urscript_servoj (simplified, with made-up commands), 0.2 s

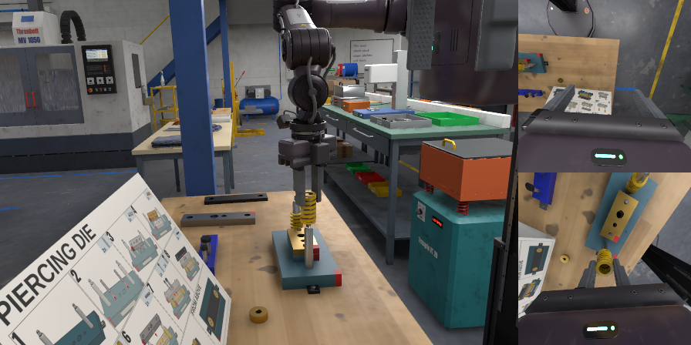R joints 96 15 -111 108 -70 -1 61, 380 -15 182, 0 0 -100, -86 -50 0, 30. L joints 15 136 -7 122 -71 43 119, 337 408 437, 0 -1 -100, 3 100 -1, 110. Torso joints 921. Base. Camera 508 730 431, -4 -97 -25, -100 5 -4
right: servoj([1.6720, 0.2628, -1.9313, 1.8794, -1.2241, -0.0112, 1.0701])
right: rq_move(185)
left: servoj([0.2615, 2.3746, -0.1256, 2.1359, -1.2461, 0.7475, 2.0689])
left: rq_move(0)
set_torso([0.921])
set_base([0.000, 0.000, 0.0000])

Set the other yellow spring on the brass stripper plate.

right: servoj([1.6434, 0.2536, -1.9505, 1.8567, -1.2038, -0.0373, 1.0562])
right: rq_move(255)
set_base([0.000, 0.000, -0.0002])
